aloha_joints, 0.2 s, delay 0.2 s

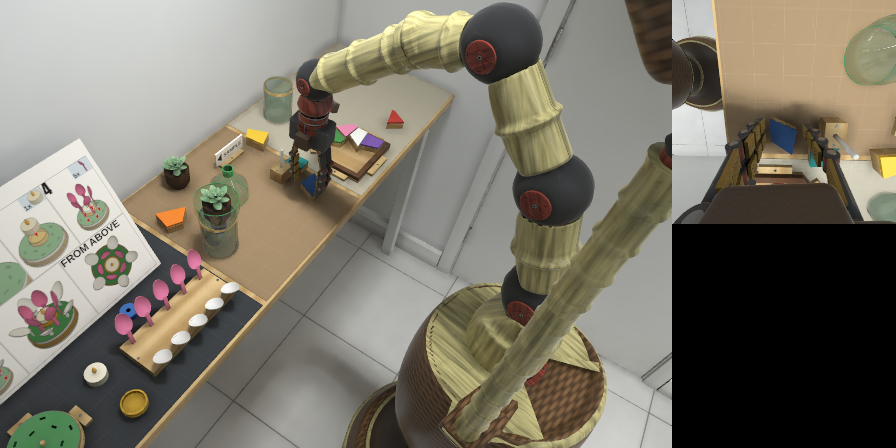R joints -5 18 15 98 0 48 -104, 599 50 51, 0 0 -100, 94 33 0, 60. Torso joints 65. Camera -65 672 950, 44 -49 -76, -66 -75 10
[-0.088, 0.320, 0.261, 1.710, -0.005, 0.846, -1.819, 0.46, 0.065]

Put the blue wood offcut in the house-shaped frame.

[-0.088, 0.334, 0.276, 1.712, -0.005, 0.813, -1.819, 0.46, 0.065]
